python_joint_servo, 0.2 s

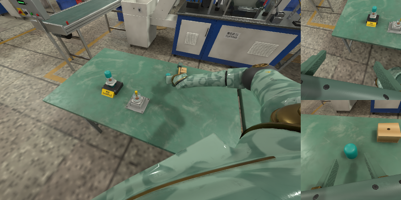R joints 62 56 -91 87 15 -53 -67, 595 -412 52, 78 -24 -57, -29 -96 1, 60. L joints -13 77 67 141 -117 111 -37, 340 354 428, 65 -21 -73, -59 -74 -32, 110. Torso joints 357. Base. Head -26 54. Camera 125 -32 584, 53 -25 -81, -43 -90 0
right.servo_j([1.076, 0.984, -1.593, 1.526, 0.268, -0.918, -1.170])
right.gripper.move(0.060)
left.servo_j([-0.232, 1.336, 1.171, 2.455, -2.036, 1.936, -0.651])
left.gripper.move(0.110)
torso.move(0.357)
base.move(0.000, 0.000, 0.000)
head.move(-0.445, 0.938)

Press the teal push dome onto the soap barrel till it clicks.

right.servo_j([1.076, 0.900, -1.599, 1.353, 0.236, -0.813, -1.195])
right.gripper.move(0.055)
